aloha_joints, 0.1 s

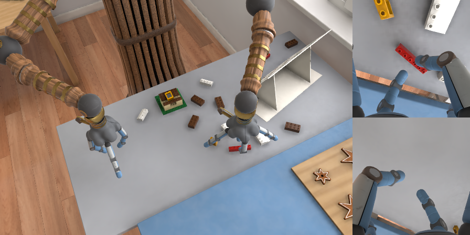R joints 73 70 -104 105 67 -82 -49, 598 -420 123, 0 0 -100, 8 100 0, 41, tips 0 -31 179, 146 0 158, 0 30 178, -146 0 158. L joints 18 68 -97 58 74 -73 22, 799 79 55, 0 0 -100, -93 38 0, 28, tips 0 24 179, 144 0 159, 0 -24 179, -146 0 158. Torso joints 425. Base. Camera 1342 -358 1197, -56 18 -81, 42 90 -9
[0.307, 1.188, -1.690, 1.019, 1.292, -1.272, 0.392, 0.14, 0.000, 0.024, 0.179, 0.144, 0.000, 0.159, 0.000, -0.024, 0.179, -0.146, 0.000, 0.158, 1.274, 1.227, -1.823, 1.833, 1.165, -1.423, -0.853, 0.21, 0.000, -0.031, 0.179, 0.146, 0.000, 0.158, 0.000, 0.030, 0.178, -0.146, 0.000, 0.158, 0.425, 0.000, 0.000, 0.000]

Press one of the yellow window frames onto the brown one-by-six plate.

[0.310, 1.188, -1.691, 1.023, 1.289, -1.270, 0.395, 0.14, 0.000, 0.024, 0.179, 0.146, 0.000, 0.157, 0.000, -0.024, 0.179, -0.146, 0.000, 0.158, 1.274, 1.226, -1.823, 1.832, 1.166, -1.423, -0.854, 0.21, 0.000, -0.031, 0.179, 0.146, 0.000, 0.158, 0.000, 0.030, 0.178, -0.146, 0.000, 0.158, 0.425, 0.000, 0.000, 0.000]
